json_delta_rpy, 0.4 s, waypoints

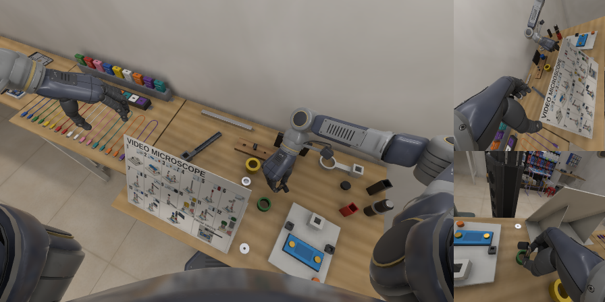R 324 -172 132, -29 -17 -94, -55 84 2, 1, tips 15 35 123, 16 57 124, 7 45 63, -10 43 56, -22 42 51. L 400 291 392, 0 0 -100, -36 93 0, 70, tips 15 -5 125, 21 -89 126, 4 -89 125, -12 -90 122, -27 -89 109. Base. Head 0 60. Camera 100 1 773, 49 0 -87, 0 -100 0

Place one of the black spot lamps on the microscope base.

{"right": {"position": {"x": -101.3, "y": -40.9, "z": -33.3}, "rotation": {"roll": -0.2, "pitch": 1.4, "yaw": 24.4}, "grip": 0.00, "thumb": {"thumb_x": 1.2, "thumb_y": 14.2, "thumb_z": -4.8}, "index": {"index_x": 2.1, "index_y": -13.3, "index_z": -5.1}, "middle": {"middle_x": -0.1, "middle_y": -0.6, "middle_z": 0.6}, "ring": {"ring_x": -0.3, "ring_y": -0.6, "ring_z": 0.3}, "little": {"little_x": 0.5, "little_y": -0.4, "little_z": 0.3}}, "left": {"position": {"x": 0.0, "y": 0.1, "z": 0.0}, "grip": 0.73, "thumb": {"thumb_x": 0.1, "thumb_y": 0.3, "thumb_z": 0.0}, "index": {"index_x": 0.0, "index_y": 0.6, "index_z": 0.0}, "ring": {"ring_x": 0.0, "ring_y": 0.2, "ring_z": 0.0}, "little": {"little_x": 0.0, "little_y": 0.1, "little_z": 0.0}}, "base": {"forward": -0.1, "left": 0.1, "turn_left": 0.0}, "head": {"pan": 0.1, "tilt": -0.1}}
